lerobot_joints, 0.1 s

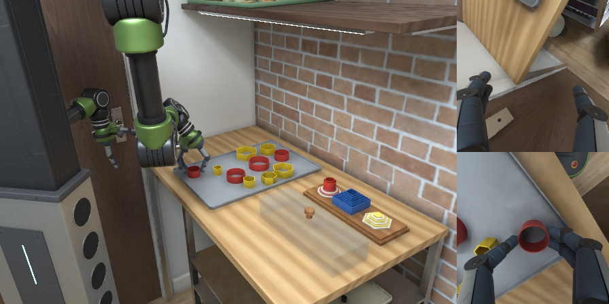R joints -16 0 94 -40 -99 -85, 456 -186 37, 0 0 -100, -11 99 0, 45, tips 0 -31 145, 12 31 146, -12 31 147. L joints -18 -8 112 4 -108 -3, 457 79 99, 53 -27 -80, -76 26 -60, 126, tips 0 75 145, 12 -74 147, -12 -74 147. Torso joints 769. Base. Camera -713 -603 682, 88 21 -43, 21 -98 -4
{"right_j1.pos": -15.9, "right_j2.pos": 0.1, "right_j3.pos": 93.6, "right_j4.pos": -39.9, "right_j5.pos": -99.3, "right_j6.pos": -85.0, "right_grip.pos": 36, "right_thumb_x.pos": 0.0, "right_thumb_y.pos": -31.0, "right_thumb_z.pos": 145.3, "right_index_x.pos": 11.5, "right_index_y.pos": 31.4, "right_index_z.pos": 146.5, "right_middle_x.pos": -11.5, "right_middle_y.pos": 30.6, "right_middle_z.pos": 146.6, "left_j1.pos": -17.8, "left_j2.pos": -8.1, "left_j3.pos": 112.2, "left_j4.pos": 3.7, "left_j5.pos": -107.5, "left_j6.pos": -3.4, "left_grip.pos": 100, "left_thumb_x.pos": 0.0, "left_thumb_y.pos": 75.2, "left_thumb_z.pos": 145.4, "left_index_x.pos": 11.5, "left_index_y.pos": -74.1, "left_index_z.pos": 146.5, "left_middle_x.pos": -11.5, "left_middle_y.pos": -74.1, "left_middle_z.pos": 146.5, "t1.pos": 768.8, "forward.pos": 0.0, "left.pos": 0.0, "turn_left.pos": 0.0}

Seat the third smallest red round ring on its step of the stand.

{"right_j1.pos": -13.5, "right_j2.pos": -1.0, "right_j3.pos": 100.0, "right_j4.pos": -40.7, "right_j5.pos": -101.8, "right_j6.pos": -90.3, "right_grip.pos": 23, "right_thumb_x.pos": 0.0, "right_thumb_y.pos": -22.0, "right_thumb_z.pos": 143.3, "right_index_x.pos": 11.5, "right_index_y.pos": 25.6, "right_index_z.pos": 145.8, "right_middle_x.pos": -11.5, "right_middle_y.pos": 25.3, "right_middle_z.pos": 145.9, "left_j1.pos": -17.8, "left_j2.pos": -8.2, "left_j3.pos": 112.2, "left_j4.pos": 3.7, "left_j5.pos": -107.5, "left_j6.pos": -3.4, "left_grip.pos": 100, "left_thumb_x.pos": 0.0, "left_thumb_y.pos": 75.2, "left_thumb_z.pos": 145.4, "left_index_x.pos": 11.5, "left_index_y.pos": -74.1, "left_index_z.pos": 146.5, "left_middle_x.pos": -11.5, "left_middle_y.pos": -74.1, "left_middle_z.pos": 146.5, "t1.pos": 768.8, "forward.pos": -0.1, "left.pos": -0.3, "turn_left.pos": 0.0}
